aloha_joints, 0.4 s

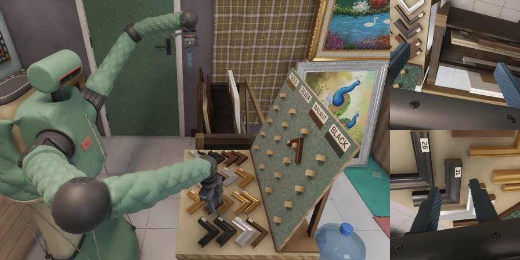R joints -57 133 47 117 91 -59 94, 729 -253 841, 20 0 -98, 50 86 10, 38. L joints 150 60 -120 108 124 -104 45, 609 378 1240, 0 0 -100, 0 100 0, 110. Torso joints 511. Base. Camera 672 -1014 1689, -2 84 -54, 100 2 -1
[2.621, 1.041, -2.097, 1.886, 2.157, -1.812, 0.781, 1.00, -0.987, 2.315, 0.812, 2.040, 1.588, -1.037, 1.646, 0.34, 0.511, 0.000, 0.000, 0.000]

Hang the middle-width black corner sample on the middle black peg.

[2.621, 1.041, -2.097, 1.886, 2.157, -1.812, 0.781, 1.00, -0.984, 2.330, 0.738, 2.052, 1.742, -1.051, 1.783, 0.34, 0.510, 0.000, 0.000, 0.000]
